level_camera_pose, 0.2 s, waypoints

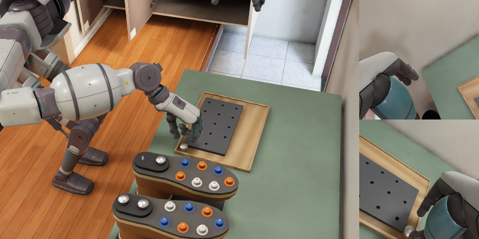R 16 982 962, 1 100 0, 94 -1 -34, 18, tips 21 31 154, 23 85 155, 9 55 93. L 186 706 1304, 0 100 0, -97 0 26, 119, tips 22 14 152, 30 -130 154, 6 -130 154. Base. Camera 1052, 0 69 73, 100 0 0
R504746490501600500594499466018t500500500i500500500m500500500 L547676576500600500403500526119t500500500i500500500m500500500 B500500500

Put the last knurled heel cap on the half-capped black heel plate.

R504746490501600499593499464017 L547677576
